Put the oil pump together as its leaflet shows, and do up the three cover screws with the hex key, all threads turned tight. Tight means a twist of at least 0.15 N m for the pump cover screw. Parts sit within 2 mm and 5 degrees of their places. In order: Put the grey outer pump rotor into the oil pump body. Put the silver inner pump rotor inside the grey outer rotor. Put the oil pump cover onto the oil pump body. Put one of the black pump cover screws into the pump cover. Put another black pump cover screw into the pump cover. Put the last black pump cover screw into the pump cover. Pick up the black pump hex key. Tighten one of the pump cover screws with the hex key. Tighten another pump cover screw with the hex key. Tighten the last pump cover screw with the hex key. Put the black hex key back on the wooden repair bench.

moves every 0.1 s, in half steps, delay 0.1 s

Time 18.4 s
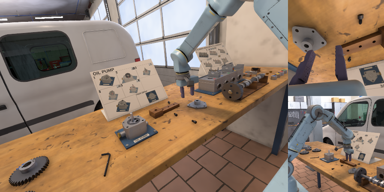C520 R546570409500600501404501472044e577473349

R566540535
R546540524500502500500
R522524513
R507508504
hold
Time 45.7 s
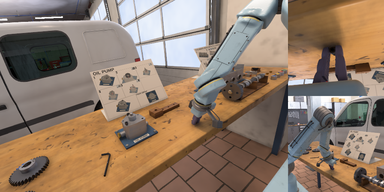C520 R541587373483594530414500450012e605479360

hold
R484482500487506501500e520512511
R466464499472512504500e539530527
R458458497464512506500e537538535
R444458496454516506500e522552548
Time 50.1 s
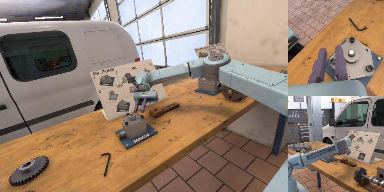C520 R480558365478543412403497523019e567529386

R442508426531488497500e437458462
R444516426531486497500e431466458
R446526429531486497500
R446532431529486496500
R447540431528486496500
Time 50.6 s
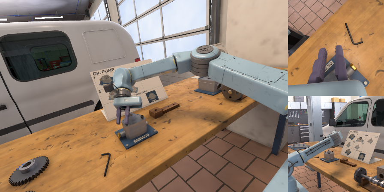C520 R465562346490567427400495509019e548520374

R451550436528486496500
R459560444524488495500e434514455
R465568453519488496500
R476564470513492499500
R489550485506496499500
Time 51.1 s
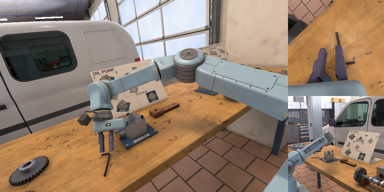C520 R453577331502582442400499495019e532524363

R497528497
hold
hold
hold
R504516501
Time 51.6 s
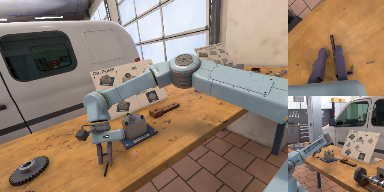C520 R452582330502582443400499495019e531525363

R506530499500500500481
R506524501
R502508500
hold
hold
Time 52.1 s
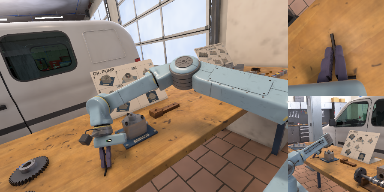C520 R453586330502582443400499495006e531527364

hold
hold
hold
R506472522520500504500
R513444544539498510500e529420490
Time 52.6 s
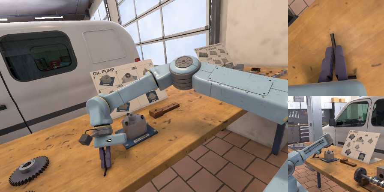C520 R453586330502583444400499495005e532524363

R522434560552496513500e539400482
R523444571561494513500e539396472
R525446573565494512500e539400463
R525448575567494513500e536408459
R522454576567494511500e533418454
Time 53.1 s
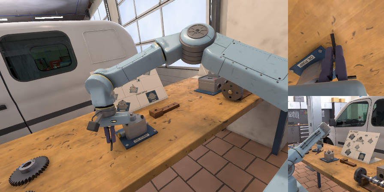C520 R459570348492600494401492488005e543498356

R523456575565496510500
R523458575565496510500
R525458575568494509500
R525462575568496507500
R523468571566496508500e505470460
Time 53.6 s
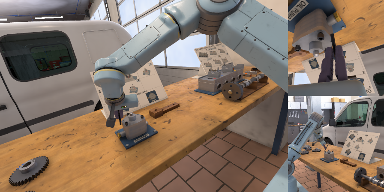C520 R466558368483584551403494477005e549481342

R521484562558496507500
R518502551548498504500
R509506526528500502500
hold
hold
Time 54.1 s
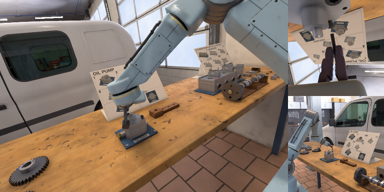C520 R470556380479557580403500474005e547479338

hold
R500502500
hold
R500502500
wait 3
R498510500
R498518500
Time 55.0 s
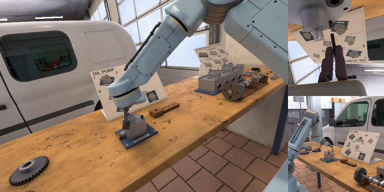C520 R470557380479557580403500474005e546480338

R498518502
R500510500
R500506500
R500506500
R500502500500498500500
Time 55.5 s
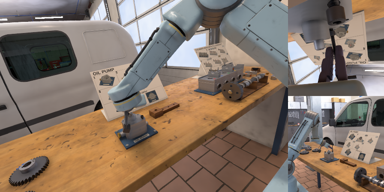C520 R470560380479557580403500474005e545481339

hold
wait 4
R500498500
hold
hold
hold
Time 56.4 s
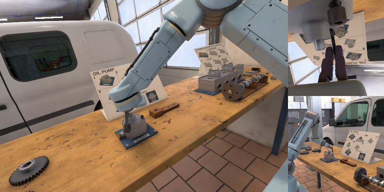C520 R470560380478557579404500474005e545481339

R500502500
R500504500500500500520
hold
hold
hold
hold
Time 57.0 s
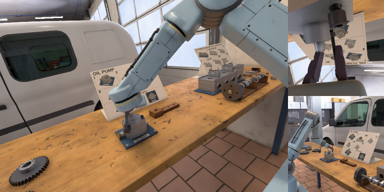C520 R470560380478557579404500474026e545481339

hold
R498496498496500499538
R498482489479502493500
R500468482459500489500
R501466484446500486500
R502472492440500483500e529510545
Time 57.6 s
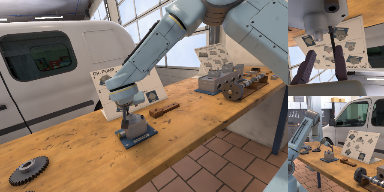C520 R470556378482573566403500474056e551479342

R501474496436498482500e519526553
R503472497432498483500e507536553
R503470495432498483500e492544545
R501472494436498484500e477550540
R488482508457490489500
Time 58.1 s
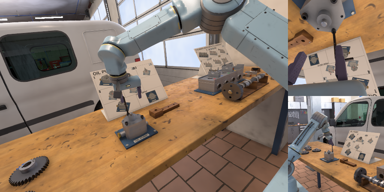C520 R470548376496599514404500473064e551489354

R474496523483482494500
R477504538497476497500
R493504543500476500500
R515502544500476500500
R529502535500476500500
